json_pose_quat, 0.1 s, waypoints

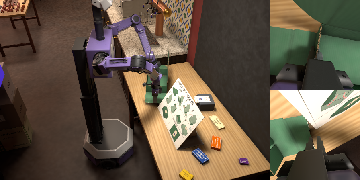R 442 -207 59, -1 -12 -99, -14 -98 12, 15. L 522 218 21, 45 -6 -89, -14 -99 0, 6. Base. Camera 300 -1592 1279, -1 78 -62, 100 -1 -3
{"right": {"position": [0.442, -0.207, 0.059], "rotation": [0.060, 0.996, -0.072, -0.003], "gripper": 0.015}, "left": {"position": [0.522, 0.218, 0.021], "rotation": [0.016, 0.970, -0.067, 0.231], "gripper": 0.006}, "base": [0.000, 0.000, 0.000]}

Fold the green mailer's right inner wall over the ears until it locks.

{"right": {"position": [0.443, -0.210, 0.054], "rotation": [0.042, 0.996, -0.073, -0.003], "gripper": 0.000}, "left": {"position": [0.523, 0.219, 0.012], "rotation": [0.017, 0.970, -0.069, 0.231], "gripper": 0.000}, "base": [0.000, 0.000, -0.001]}
